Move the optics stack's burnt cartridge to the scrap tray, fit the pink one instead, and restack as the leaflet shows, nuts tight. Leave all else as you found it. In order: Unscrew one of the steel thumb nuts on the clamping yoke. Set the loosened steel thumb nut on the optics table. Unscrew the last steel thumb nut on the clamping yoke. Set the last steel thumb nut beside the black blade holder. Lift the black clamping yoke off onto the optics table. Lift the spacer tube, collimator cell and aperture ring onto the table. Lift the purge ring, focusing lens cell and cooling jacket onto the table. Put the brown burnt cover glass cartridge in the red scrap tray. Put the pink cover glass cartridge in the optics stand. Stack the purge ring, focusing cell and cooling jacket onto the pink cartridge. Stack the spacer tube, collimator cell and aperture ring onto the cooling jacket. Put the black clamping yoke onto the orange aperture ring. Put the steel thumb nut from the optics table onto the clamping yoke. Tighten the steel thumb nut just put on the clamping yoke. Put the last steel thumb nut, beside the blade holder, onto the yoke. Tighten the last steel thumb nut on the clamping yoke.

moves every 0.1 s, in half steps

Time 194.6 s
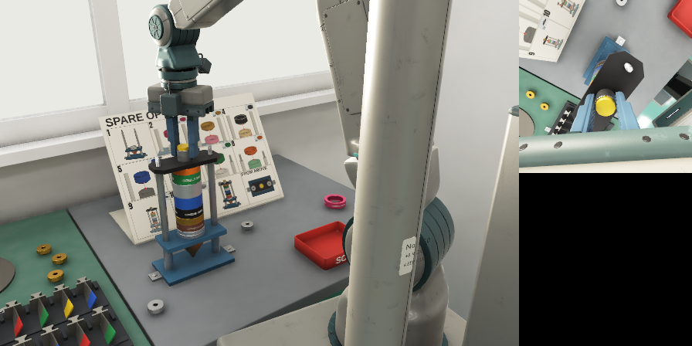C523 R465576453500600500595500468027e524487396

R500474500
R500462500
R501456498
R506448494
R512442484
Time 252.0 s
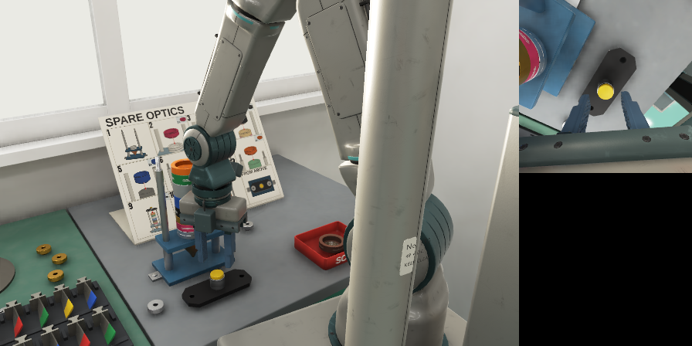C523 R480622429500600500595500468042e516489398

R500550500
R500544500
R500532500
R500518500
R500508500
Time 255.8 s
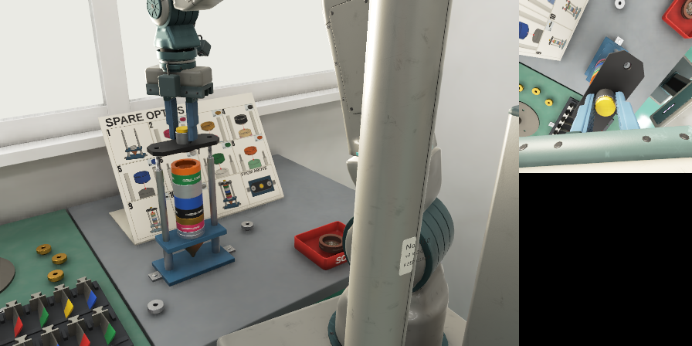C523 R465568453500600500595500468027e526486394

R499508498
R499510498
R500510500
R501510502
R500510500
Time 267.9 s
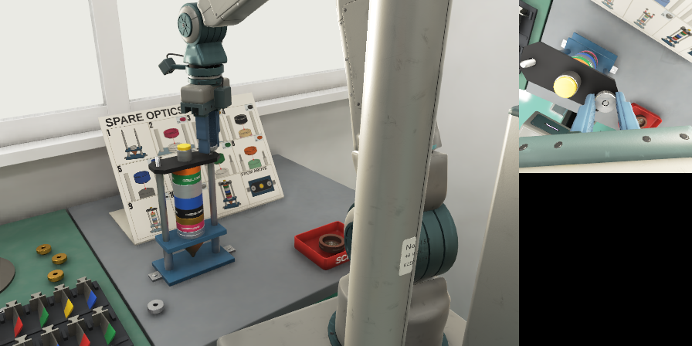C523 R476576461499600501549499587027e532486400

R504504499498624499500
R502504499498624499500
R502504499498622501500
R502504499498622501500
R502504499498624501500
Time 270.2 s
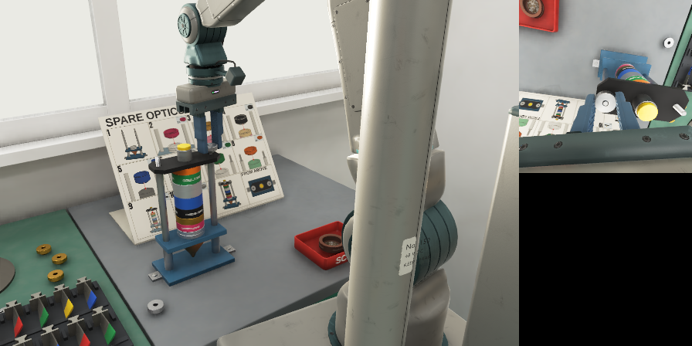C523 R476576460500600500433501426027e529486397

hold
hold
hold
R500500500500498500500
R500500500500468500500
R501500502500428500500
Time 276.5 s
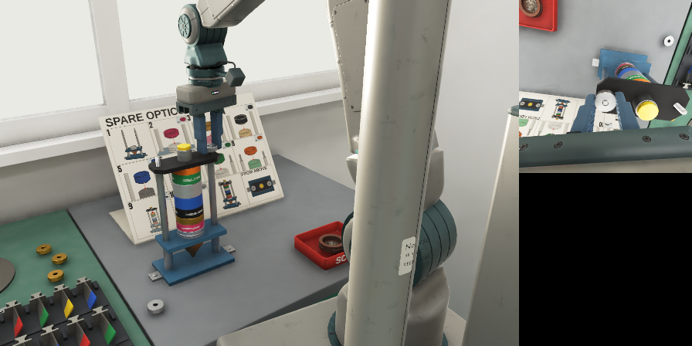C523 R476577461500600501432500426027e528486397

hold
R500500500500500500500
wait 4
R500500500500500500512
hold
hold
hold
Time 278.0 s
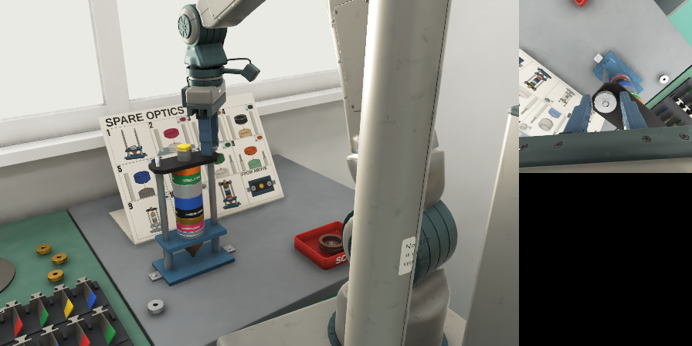C523 R476577460500600501496501400039e529486397

R500500500500380500500
R498500501500378500500
R500500500500378500500
R500498500500378500500
R500500500500378500500
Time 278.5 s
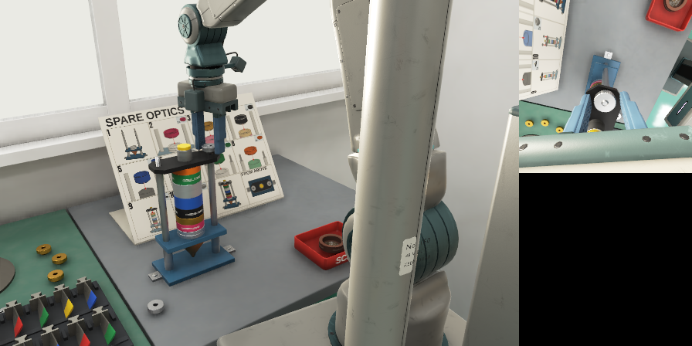C523 R476577460500600500588500452039e530486398

R500500500500378500500
R502500499500378500500
R502500499500378500500
R500500500500378500500
R500500500500380500500
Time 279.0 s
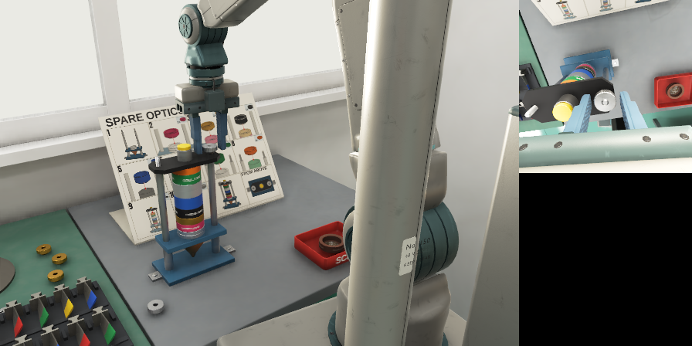C523 R476577460500600500582500557039e531486399

R500500500500380500500
R500500500500378500500
R500500500502378499500
R500500500502378499500
R500500500500378500500
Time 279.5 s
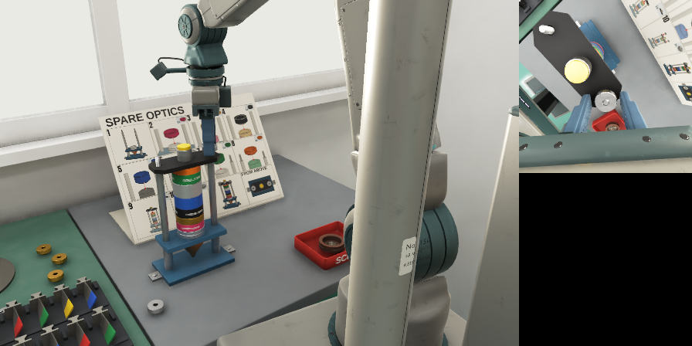C523 R476577460500600500485500599039e532486400

R500500500500378500500
R500500500500378500500
R500498500501384502500
R500500500501392502500
R500500500500416500461
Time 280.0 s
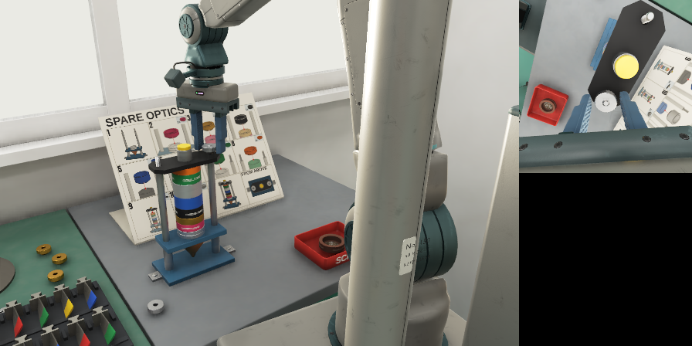C523 R476577460500600500407500537039e533486401

R500500500500456500500
hold
hold
R502500499500518500500
R502500499500556500500
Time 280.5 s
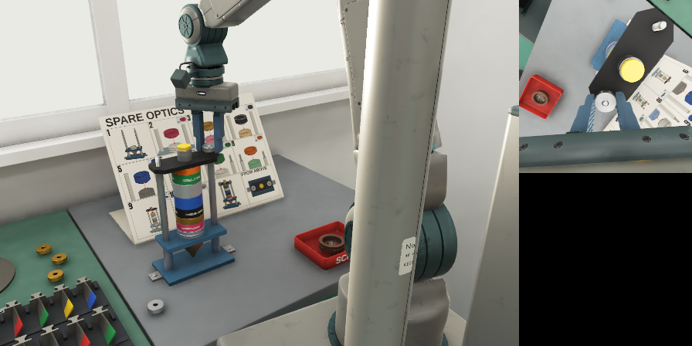C523 R476577460500600500406500535027e533486401

R502500499500592500500
R502500499500612500500
R502500499499620498500
R502500499499622498500
R502500499498622501500
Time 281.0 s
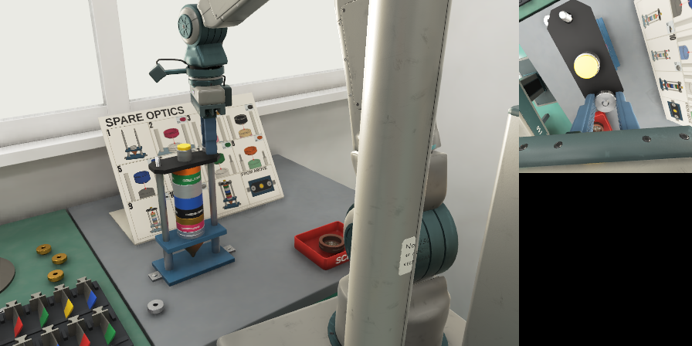C523 R476577460500600501482499598027e532486400

R502500499498622501500
R502500499498622499500
R502500499498622499500
R502500499498622501500
R502500499498622501500
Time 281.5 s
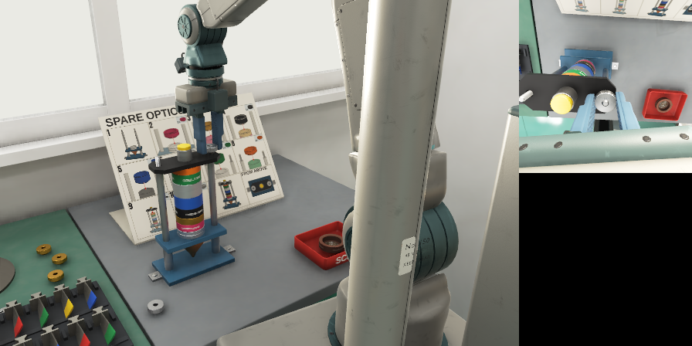C523 R476577460500600501581499559027e531486399

R502500499498622501500
R502500499498622501500
R502500499498622501500
R502500499498622501500
R502500499500622500500
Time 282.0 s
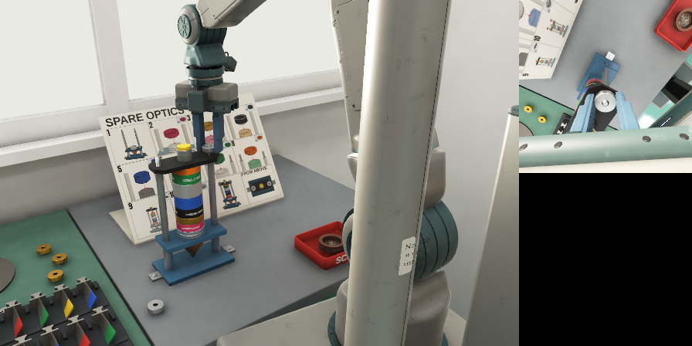C523 R476577460500600500589500454027e529486398

R502500499500622500500
R502500499500622500500
R502500499500622500500
R502500499500622500500
R502500499500622500500
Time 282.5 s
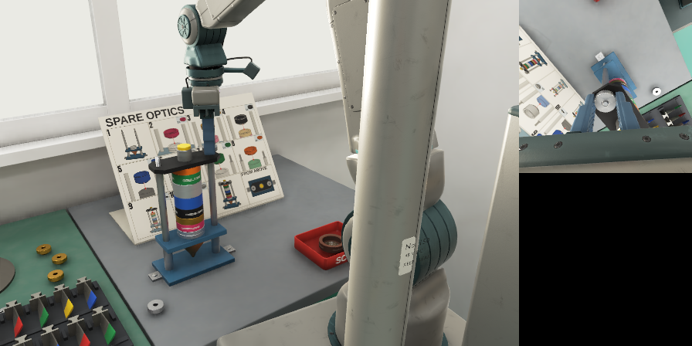C523 R476577460500600500498500400027e528486397

R502500499500618500500
R502500499500608500500
R502500499500584500500
R502500499500544500500
hold
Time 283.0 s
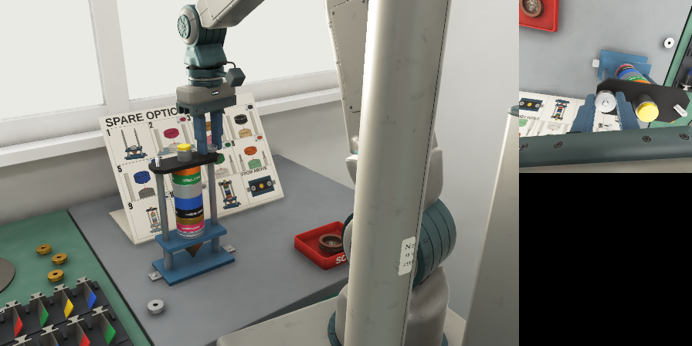C523 R476577460500600500433500426027e527486396

hold
R502500499500500500512
hold
R500500500500494500500
R498500501500462500500
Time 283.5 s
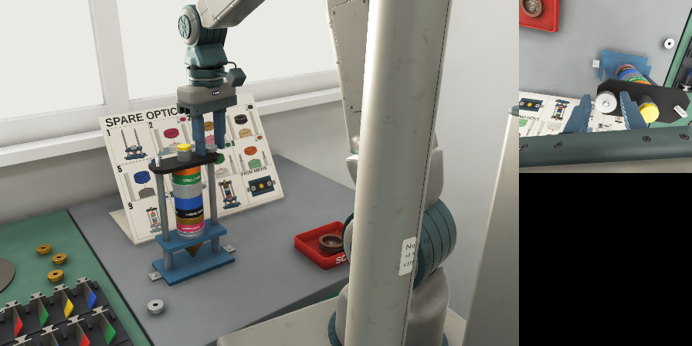C523 R476577460500600500436500423039e528486396

R500500500500424500500
R500500500501396502500
R500500500501384502500
R500500500500380500500
R501500502500378500500
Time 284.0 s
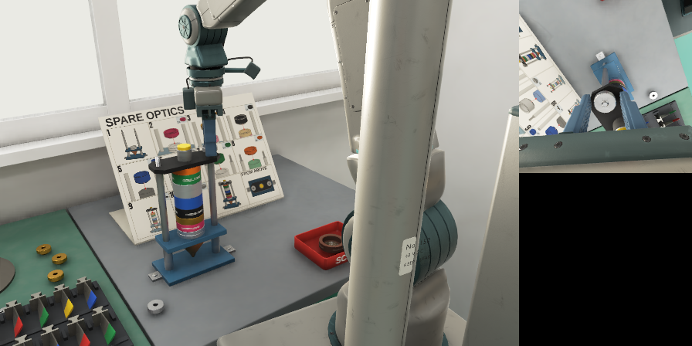C523 R476577460500600500528500404039e528486397

R501500502500378500500
R500500500500378500500
R499500498500378500500
R500500500500380500500
R502500499500380500500
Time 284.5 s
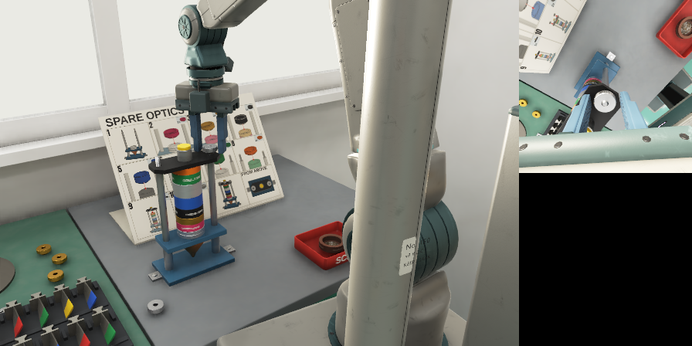C523 R476577460500600500599500483039e529486398

R500498500500378500500
R500498500501378502500
R500500500501378502500
R500500500502378499500
R500500500502378499500
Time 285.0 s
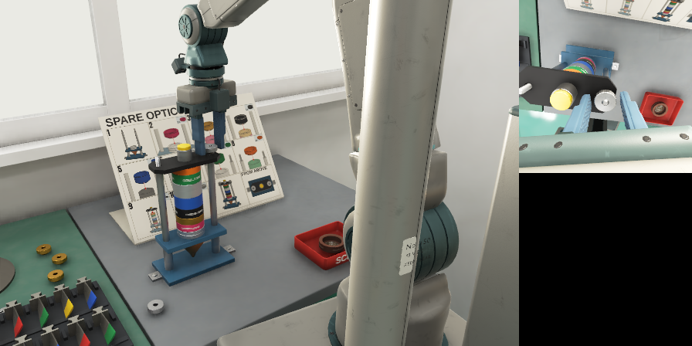C523 R476577460500600500559500581039e531486399

R500500500500378500500
R500500500500378500500
R500500500500380500500
R500500500502380499500
R500500500502378499500
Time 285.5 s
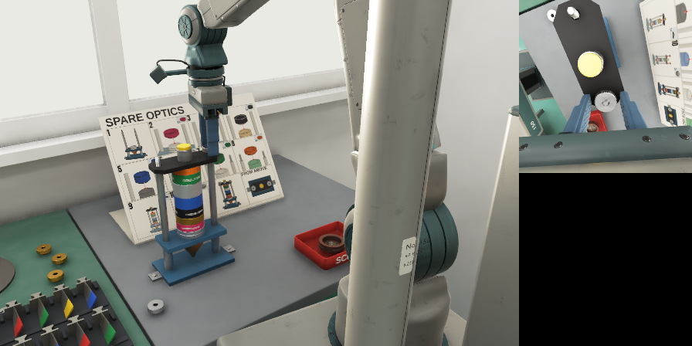C523 R476577460500600500454500589039e532486400

R500500500500378500500
R500500500500386500500
R502500501501400502461
R502500499501436502500
R502500499500474500500
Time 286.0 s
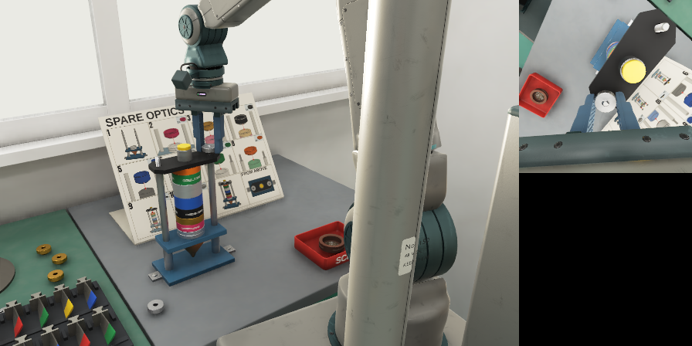C523 R476577460500600500403500526027e533486401

hold
R502500499500506500500
R502500499500538500500
R502500499500576500500
R502500499500604500500
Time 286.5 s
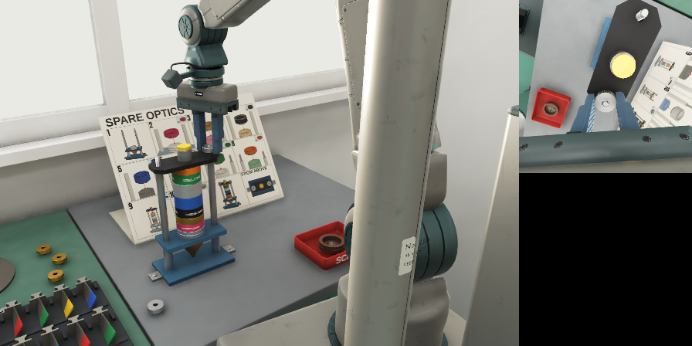C523 R476577460500600500418500558027e532486401

R502500499500618500500
R502500499498624501500
R502500499498624501500
R502500499498624501500
R502500499498622499500
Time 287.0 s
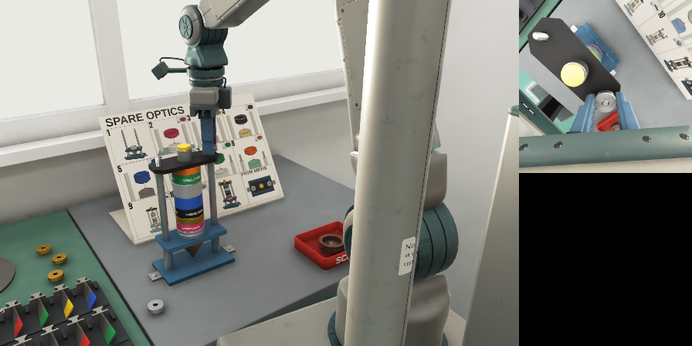C523 R476577460499600501515499599027e531486399

R502500499498622499500
R502500499498624499500
R502500499498624501500
R502500499498622501500
R502500499498622501500
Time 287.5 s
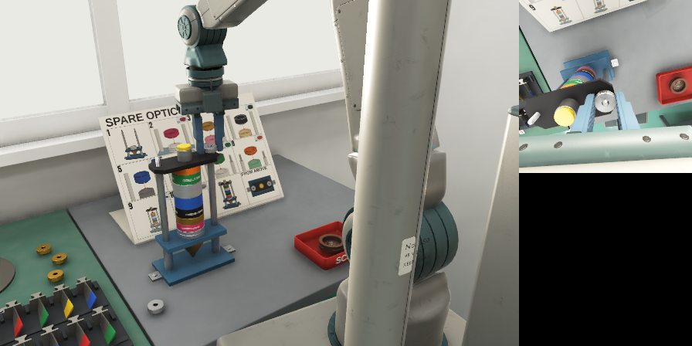C523 R476577460500600501595500530027e530486398

R502500499498622501500
R502500499498622501500
R502500499498622501500
R502500499498622501500
R502500499500622500500
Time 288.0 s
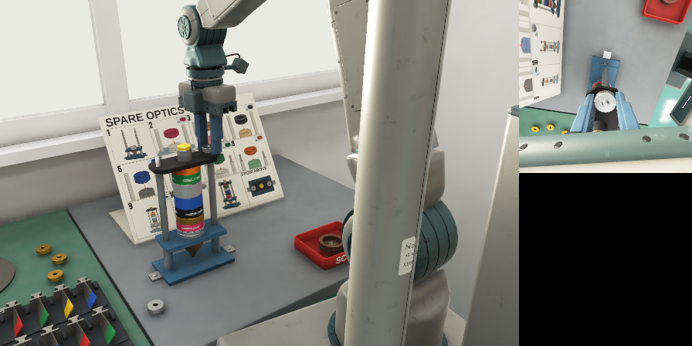C523 R476577460500600500569500427027e529486398

R502500499500622500500
R502500499500622500500
R502500499500622500500
R502500499500620500500
R502500499500614500500
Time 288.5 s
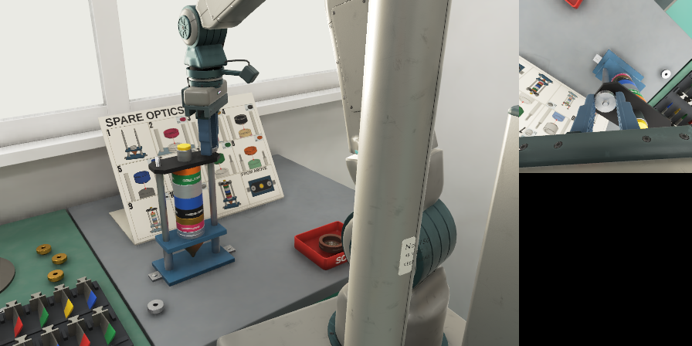C523 R476577460500600500466500406027e528486397

R502500499500602500500
R502500499500564500500
R502500499500526500500
hold
hold
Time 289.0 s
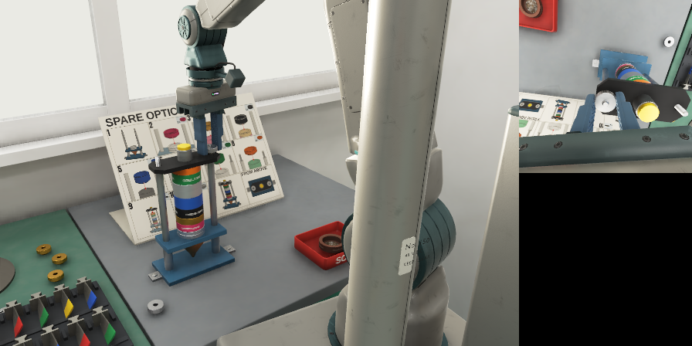C523 R476577460500600500433500426027e527486396

R502500499500498500512
hold
R500500500500494500500
R500500500500464500500
R500500500500424500500
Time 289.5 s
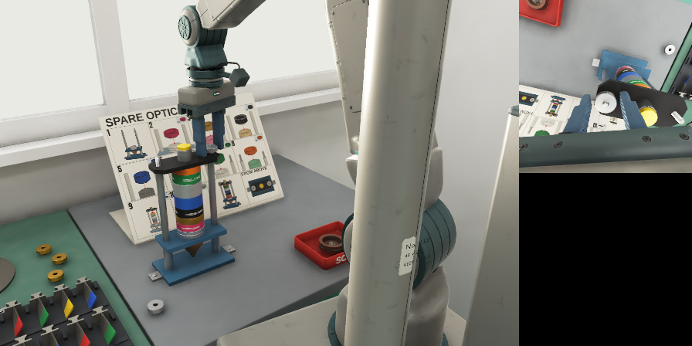C523 R476577460500600500447500415039e527486396

R501498502500396500500
R500500500500384500500
R500500500500380500500
R500500500500378500500
R500500500500378500500
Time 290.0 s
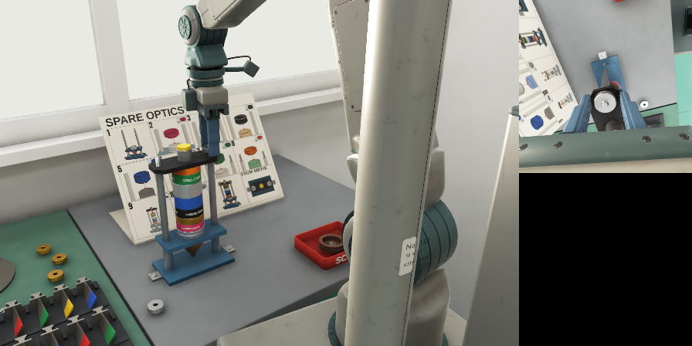C523 R476577460500600500549500413039e528486397

R500500500500378500500
R500500500500380500500
R500500500500380500500
R500500500500378500500
R500500500500378500500
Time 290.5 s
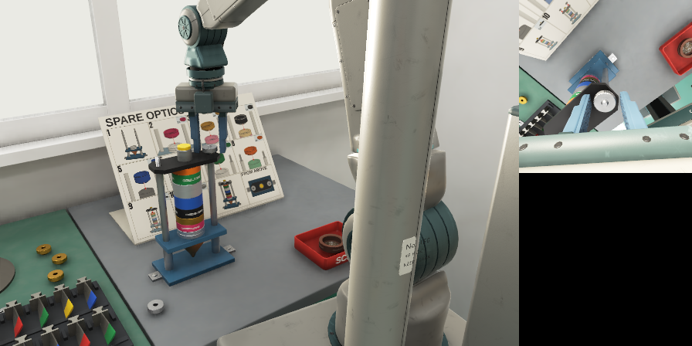C523 R476577460500600500600500505039e529486398

R500500500500378500500
R500500500500378500500
R500500500500378500500
R500500500500378500500
R500500500501378502500
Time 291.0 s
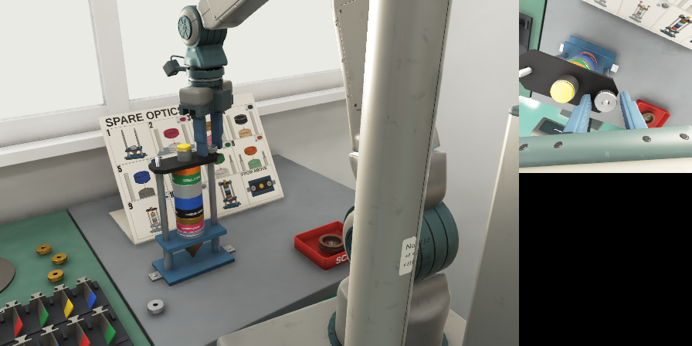C523 R476577460500600500539500592039e530486399

R500498500501380502500
R500498500500380500500
R500500500502378499500
R500502500502378499500
R502500499500380500500
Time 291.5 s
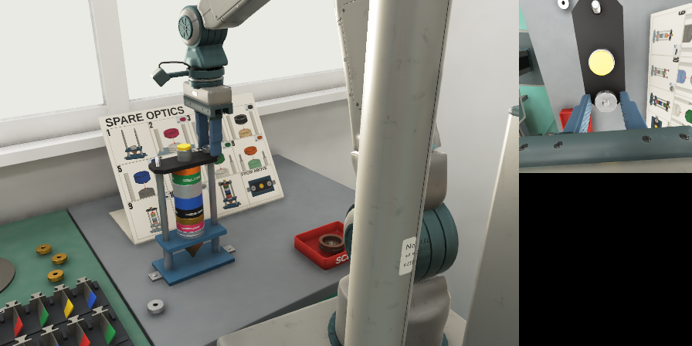C523 R476577460500600500435500576039e532486400

R500500500500386500500
R500500500501398502461
R500498500500436500500
R500498500500476500500
hold
